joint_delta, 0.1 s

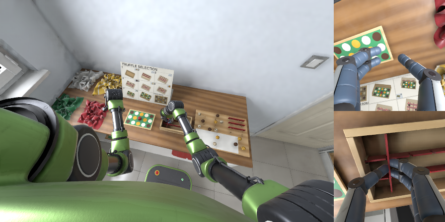R joints -34 18 70 29 -70 117, 495 102 839, 1 -11 -99, 1 -99 11, 0, tips 0 -8 145, 12 7 147, -12 7 147. L joints 25 1 109 -26 -78 -140, 452 450 942, 0 0 -100, 39 92 0, 32, tips 0 25 145, 12 -24 146, -12 -24 147. Torso joints 720. Base. Camera 98 17 1709, 48 11 -87, 23 -97 0

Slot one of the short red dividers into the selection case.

R500503488501506496500t500509495i500492496m500492496 L500500499500500500501t500500500i500501500m500500500 B500500500
